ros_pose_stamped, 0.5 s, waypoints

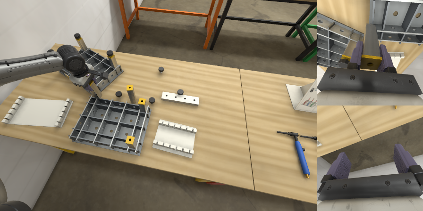R 480 -450 310, 0 0 -100, 0 -100 0, 94. L 475 490 181, 6 7 -100, -100 -6 -6, 32. Base. Head 23 60. Camera 221 26 706, 46 19 -87, 39 -92 0
right_pose: {position: {x: 0.4801, y: -0.4499, z: 0.3099}, orientation: {x: -1.000, y: -0.001, z: 0.000, w: 0.000}}
right_gripper: {position: 0.0940}
left_pose: {position: {x: 0.4747, y: 0.4899, z: 0.1808}, orientation: {x: -0.729, y: 0.683, z: 0.002, w: 0.045}}
left_gripper: {position: 0.0317}
base: {forward: 0.0000, left: 0.0000, turn_left: 0.000}
head: {pan: 0.401, tilt: 1.051}

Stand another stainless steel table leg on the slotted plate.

right_pose: {position: {x: 0.4802, y: -0.4498, z: 0.3102}, orientation: {x: -1.000, y: -0.001, z: 0.000, w: 0.000}}
left_pose: {position: {x: 0.4450, y: 0.5144, z: 0.1813}, orientation: {x: -0.774, y: 0.631, z: 0.005, w: 0.049}}
left_gripper: {position: 0.0000}
base: {forward: 0.0000, left: -0.0002, turn_left: 0.000}
